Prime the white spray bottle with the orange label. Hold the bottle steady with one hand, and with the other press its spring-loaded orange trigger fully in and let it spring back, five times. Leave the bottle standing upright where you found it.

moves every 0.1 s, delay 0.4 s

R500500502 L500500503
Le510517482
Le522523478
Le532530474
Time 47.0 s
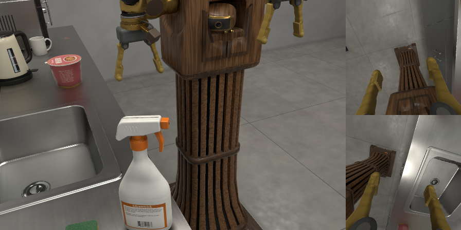C529 R476581441500600502408501462100e501470490 L568561446500600500408501462100e596479514

Le536535471
Le535539471
Le533543471
L499500502e529546471
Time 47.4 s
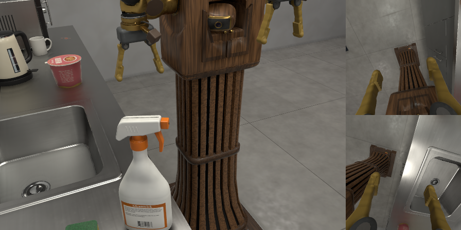C529 R476581441500600502408501462100e501471490 L568561446500600500408501462100e598480514

Le526548472
R499498500500499500500 L498500501499500500500e520546474
R498496493499497499500 L494500498496502501500e510535480
R497493485499493497500 L488501494492504502500e501523485
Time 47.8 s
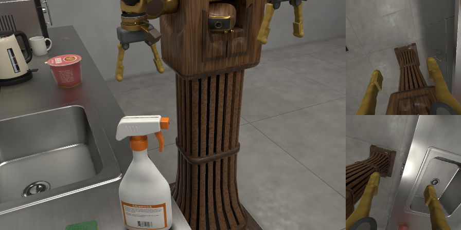C529 R476581441500600502408501462100e501470490 L568561446500600500408501462100e610488509

R496489475499489495500 L480501489488507502500e495513489
R495485467498486494500 L474502486484509503500e492509490
R495483460498484493500 L470503482482510503500e490508490
R495482456497482493500 L469503481480510503500e490509490
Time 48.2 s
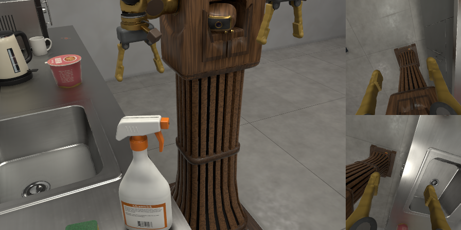C529 R476580440500600502408501460100e501470489 L567562445500600498407499463100e619500503

R495481455496482492500 L468503481479510502500
R495481454496481492500 L468502481479511502500
R495480455495481492500 L468502481479511501500
R495480454495481492500 L468502481479511501500
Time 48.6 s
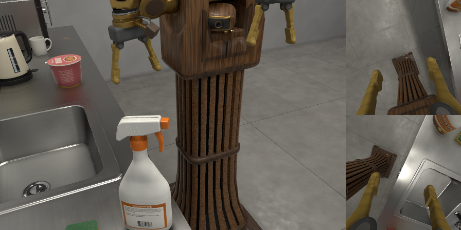C529 R475575426508600501418507443100e492471484 L558563438496598478404490474100e617500502

R496481454494482492500 L468502481479510500500e485510489
R496481455494482492500 L468502481478509500500e484511488
R496482455493482493500 L468502481478509499500e482512487
R496482454493482493500 L469502481478509499500
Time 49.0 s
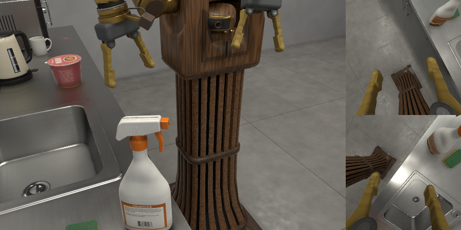C529 R474569413516599500431511428100e483472479 L549564432492591459402485487100e614499501

R497484454492482493500 L469503481478509498500
R498486454492482493500 L469503481478508498500e479519485
R499489454492483492500 L470503481478508497500e481526482
R501493455492483493500 L471503480478507497500e482530482
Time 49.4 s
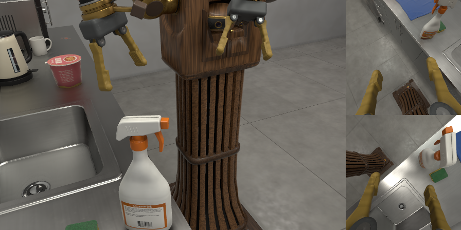C529 R473563395526597498451512413100e472479469 L538565424487577437401486503100e606499498

R505500460492484493500 L473504480479506496500e481531482
R508507468492486494500 L475504481481505497500
R509513480493489495500 L481503485484504497500
R508514491494492496500 L487503489488503498500
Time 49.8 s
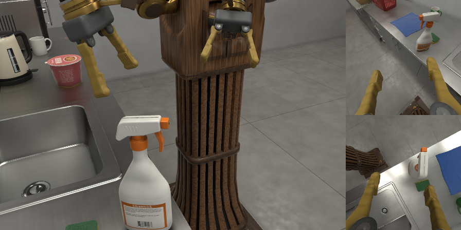C529 R473559381534594497469508405100e466487461 L529566417483562424401491514100e600501496

R506510499 L494501494492502499500
L497500499
hold
hold
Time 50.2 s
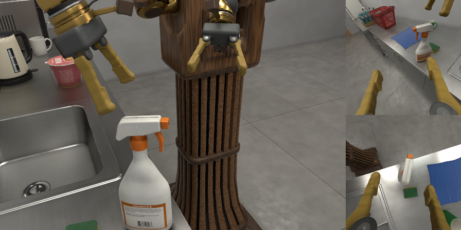C529 R476561369540591496485503401100e464501451 L522567410481546413402498520100e593508491

hold
hold
hold
R500499507
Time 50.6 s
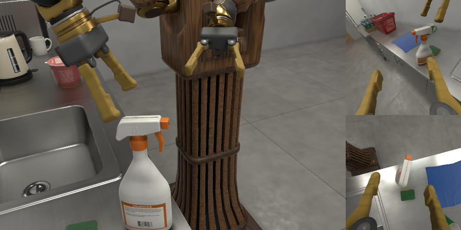C529 R477563368542591495487501401100e463503449 L521568409480542411402500522100e592511490

R500498508 L499499504
hold
hold
hold
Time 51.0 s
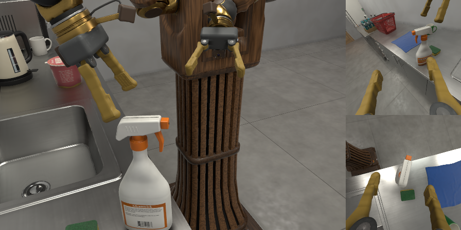C529 R477563368542591495487501401100e463503449 L521568409480542411402500522100e592511490

hold
R504507504500499500500
R508514502
R511520501
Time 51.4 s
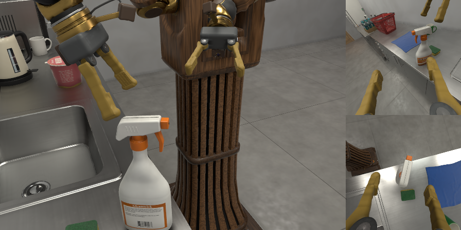C529 R477563368542591495487501401100e463502450 L521568409480542411402500522100e592511490

R512521500
R512521502
R511521503499500500500
R510520504
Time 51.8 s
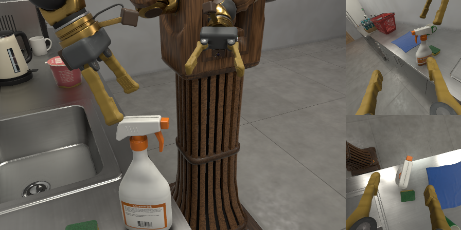C529 R478566368542591496488501401100e464504449 L521568409480542411402500522100e592511490

R509518504
R506512504
hold
hold
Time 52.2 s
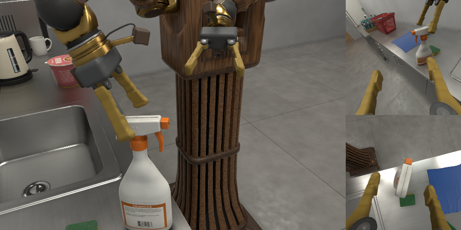C529 R482573366542591496489501401100e466507447 L521568409480542411402500522100e592511490

hold
hold
R500499506500500500460
R500499506500500500460
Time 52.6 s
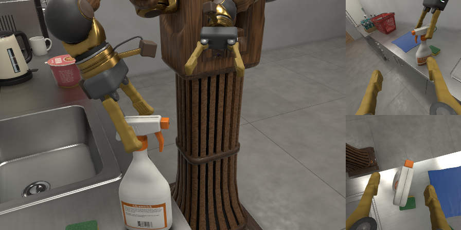C529 R484577366542591496489501401100e467508446 L521568409480542411402500522100e592511490

R499499506500500500460
R499499506500500500460
R499499505500500500460
R500499505500500500460
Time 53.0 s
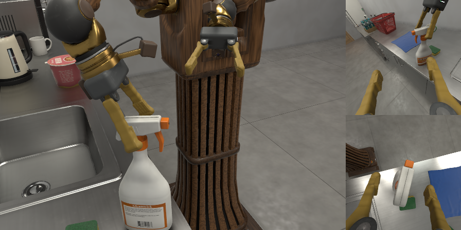C529 R484577366542591496489501401087e467508446 L521568409480542411402500522100e592511490

R500499506499500500470
R500499506
hold
hold
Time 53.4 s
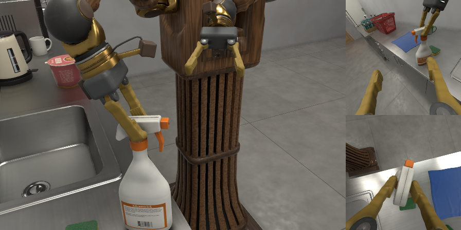C529 R484577366542591496489501401023e467509446 L521568409480542411402500522100e592511490

hold
hold
R500492506
R500485507
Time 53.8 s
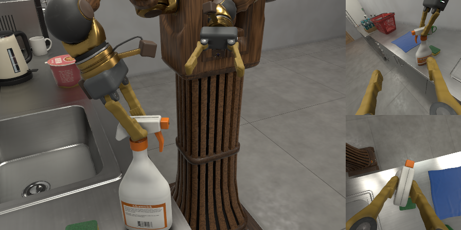C529 R484577366542591496489501401023e466508446 L521568409480542411402500522100e592511490

R500474508
R500467510 L500498503
R500465511
R500471509
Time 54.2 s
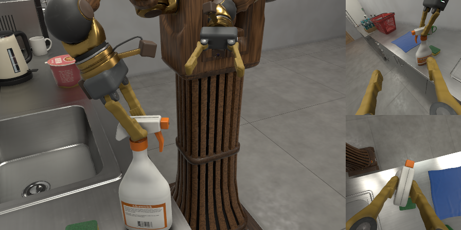C529 R484577366542591496489500401023e466508446 L521568409480542411402500522100e592511490

R500480508
R500489506500501500500
hold
hold
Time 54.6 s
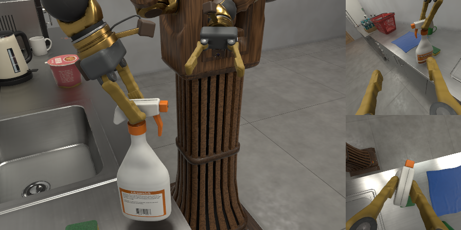C529 R484568367542591496489501401023e466504448 L521567409480542411402500522100e592511490

hold
R508496512e515514491
R518497520500501500500
R533496530500503500500
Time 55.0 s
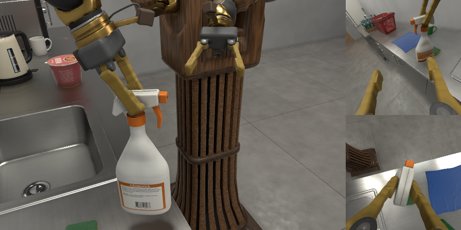C529 R484565367542591496489501401023e466503449 L521568409480542411402500522100e592511490

R543498539501504500500
R549498544502505500500
R551497545502504500500
R551495543501504501500e537485513
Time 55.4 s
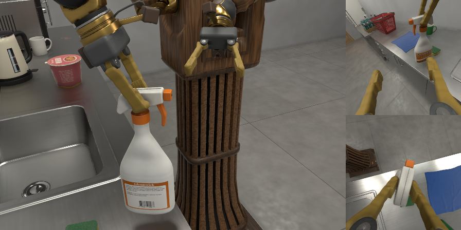C529 R487564369542590494488499401023e468500451 L521568409480542411402500522100e592511490

R550496541501504500500e537489511
R541496535
R531496528501503500500
R517496518
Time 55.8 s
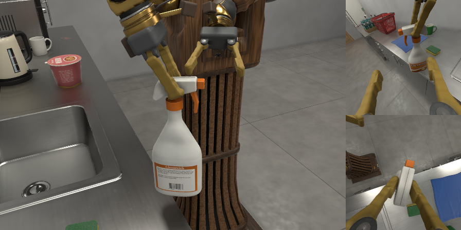C529 R503565382542590492483500402023e474486460 L521568409480542411402500522100e592511490

hold
hold
hold
hold
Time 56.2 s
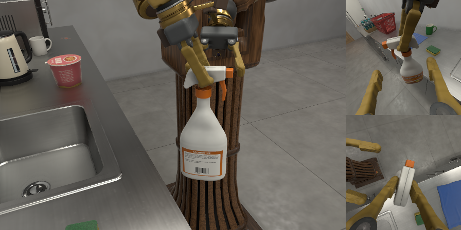C529 R517565393542590491479500402023e482479469 L521567409480542411402500522100e592511490

hold
hold
R499496503
hold
